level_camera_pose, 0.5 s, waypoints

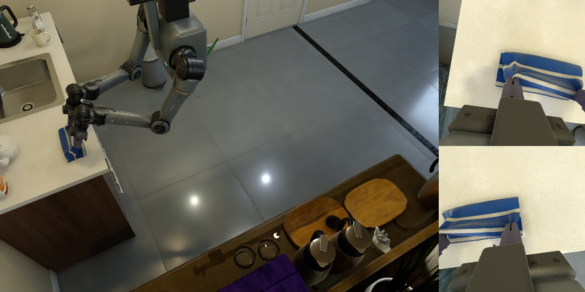R -775 1304 1096, -37 91 -20, -47 0 88, 2. L -701 1304 953, -38 90 -20, -47 0 88, 2. Base. Camera 2276, 1 81 59, 100 -2 0
R306826524463591480453500588002 L325826488462590480453500588002 B500500500

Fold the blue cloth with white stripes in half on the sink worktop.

R307828524462590480453500588000 L326828488462591480453500588000
